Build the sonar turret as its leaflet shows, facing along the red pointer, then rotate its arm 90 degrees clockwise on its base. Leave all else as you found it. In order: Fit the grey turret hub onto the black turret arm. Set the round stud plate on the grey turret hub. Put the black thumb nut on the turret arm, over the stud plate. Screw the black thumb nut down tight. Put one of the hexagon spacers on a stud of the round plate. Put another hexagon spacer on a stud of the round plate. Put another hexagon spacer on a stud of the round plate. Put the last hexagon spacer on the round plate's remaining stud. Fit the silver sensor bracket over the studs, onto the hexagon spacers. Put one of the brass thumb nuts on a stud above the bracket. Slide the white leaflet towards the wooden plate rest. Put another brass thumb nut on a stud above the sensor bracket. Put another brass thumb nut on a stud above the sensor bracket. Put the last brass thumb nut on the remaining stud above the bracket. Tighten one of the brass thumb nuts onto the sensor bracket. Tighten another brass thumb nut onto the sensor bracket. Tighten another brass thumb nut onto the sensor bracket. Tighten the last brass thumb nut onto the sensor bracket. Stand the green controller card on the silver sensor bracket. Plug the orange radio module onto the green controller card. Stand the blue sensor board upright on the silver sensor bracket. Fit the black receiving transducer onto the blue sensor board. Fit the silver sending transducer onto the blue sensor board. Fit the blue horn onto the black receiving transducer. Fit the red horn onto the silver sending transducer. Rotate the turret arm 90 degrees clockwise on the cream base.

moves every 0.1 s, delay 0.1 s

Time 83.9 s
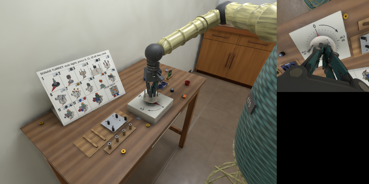C536 R517633432499600500406499467010e617543491

R500500499501448500500
R500499499501449500500e499499500
R500499499500449500500
R500500500500448499500
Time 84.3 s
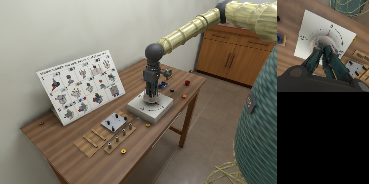C536 R517633432499600500464500407010e617542491

R499501500501458500500
R500504499500478500500e500502500
R500504499500504500500e501504500
R500504499500530500500e501505500
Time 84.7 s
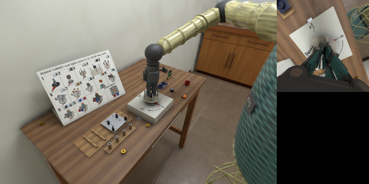C536 R517633432499600500512500401010e616541491

R500504499500546500500e501505500
R500504499500552500500e500503500
R500504499500553500500e500503500
R500504499500553500500e500503500
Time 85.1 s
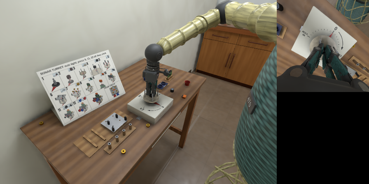C536 R517633432499600501448500415010e617542491

R500504499499553500500e500505499
R500504499499553500500e501506499
R500504499500553500500
R500504499500553500500
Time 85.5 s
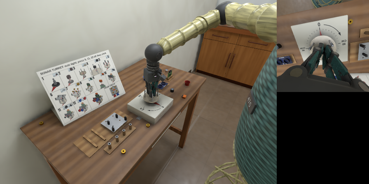C536 R517633432500600500406500466010e617544491

R500504499500553500500
R500504499499553500500e501506499
R499503499499553501500e502506499
R499503499500553501500
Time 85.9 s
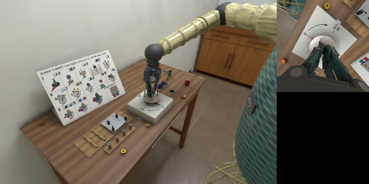C536 R517633432500600500409500542010e617544491

R499503499500553500500
R499503499500553500500e500506499
R499503499500553500500
R499504499500553501500
